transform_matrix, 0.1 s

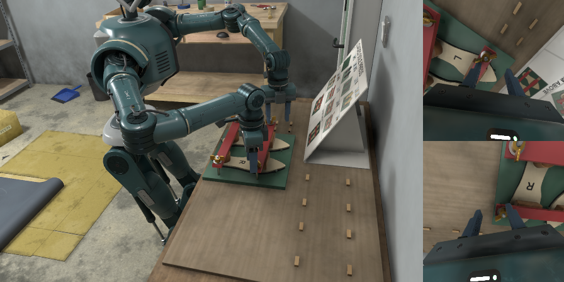R 440 -331 105, 0 0 -100, -21 98 0, 52. L 513 -66 105, 0 0 -100, 98 21 0, 53. Base. Camera 507 -1203 730, -17 83 -53, 98 15 -8
right matrix: -0.979 -0.206 -0.005 0.440 -0.206 0.979 -0.005 -0.331 0.006 -0.004 -1.000 0.105; gripper: 0.052
left matrix: -0.212 0.977 0.003 0.513 0.977 0.212 -0.004 -0.066 -0.005 0.002 -1.000 0.105; gripper: 0.053
base: 0.000 0.000 0.000

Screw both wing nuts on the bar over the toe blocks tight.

right matrix: -0.978 -0.209 -0.006 0.465 -0.209 0.978 -0.001 -0.318 0.006 0.000 -1.000 0.105; gripper: 0.053
left matrix: -0.213 0.977 -0.001 0.500 0.977 0.212 -0.006 -0.039 -0.005 -0.002 -1.000 0.105
